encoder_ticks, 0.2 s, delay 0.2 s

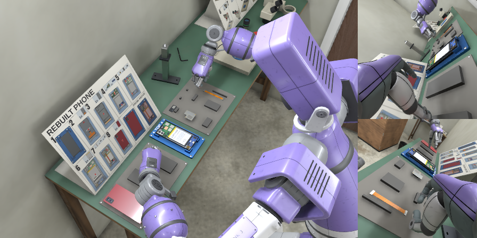R joints 82 41 -39 67 93 -91 -76, 553 -247 37, 0 3 -100, 0 100 3, 8, tips 18 30 106, 18 64 108, 6 44 74, -10 40 66. L joints 60 69 -47 109 112 -25 -68, 520 194 58, 47 -27 -84, -31 84 -44, 55, tips 15 1 125, 15 -94 126, 6 -44 74, -10 -40 66. Torso joints 408. Base. Camera 87 708 1159, 32 -52 -79, -85 -53 0
2975,2517,1600,2807,3111,1011,1183,8,18,30,106,18,64,108,6,44,74,-10,40,66,2728,2831,1513,3285,3320,1761,1273,55,15,1,125,15,-94,126,6,-44,74,-10,-40,66,408,0,0,2048

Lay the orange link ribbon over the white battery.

2948,2523,1602,2817,3107,1029,1174,9,17,30,106,18,64,108,6,44,74,-10,40,66,2728,2831,1513,3285,3320,1761,1273,55,15,1,125,15,-95,126,6,-44,74,-10,-40,66,408,0,0,2048
